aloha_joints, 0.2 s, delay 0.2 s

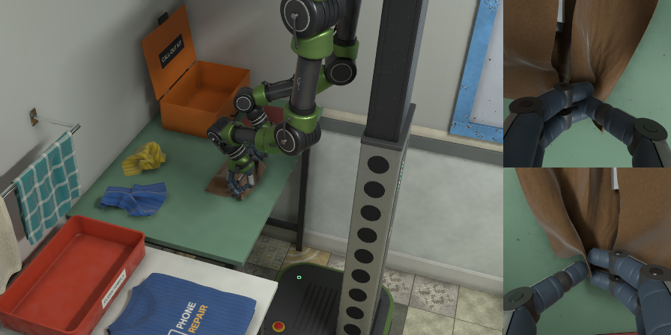R joints -17 -5 77 10 -108 16, 327 -130 26, 4 0 -100, 100 0 4, 0, tips 0 -7 142, 12 10 145, -12 9 145. L joints -25 -2 74 15 -106 25, 328 77 26, 5 0 -100, -100 0 -5, 0, tips 0 0 140, 12 -3 144, -12 -3 144. Torso joints 829. Base. Camera -278 1647 1401, 27 -75 -60, -94 -34 1
[-0.437, -0.034, 1.289, 0.270, -1.847, 0.428, 0.00, 0.000, 0.000, 0.140, 0.012, -0.003, 0.144, -0.012, -0.003, 0.144, -0.289, -0.085, 1.340, 0.182, -1.883, 0.287, 0.00, 0.000, -0.007, 0.142, 0.012, 0.010, 0.145, -0.012, 0.009, 0.145, 0.829, 0.000, 0.000, 0.000]

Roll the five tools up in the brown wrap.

[-0.442, -0.064, 1.378, 0.267, -1.879, 0.456, 0.00, 0.000, -0.014, 0.132, 0.012, 0.011, 0.137, -0.012, 0.010, 0.137, -0.295, -0.113, 1.429, 0.178, -1.912, 0.302, 0.00, 0.000, 0.009, 0.133, 0.012, -0.006, 0.138, -0.012, -0.006, 0.138, 0.829, 0.000, 0.000, 0.000]
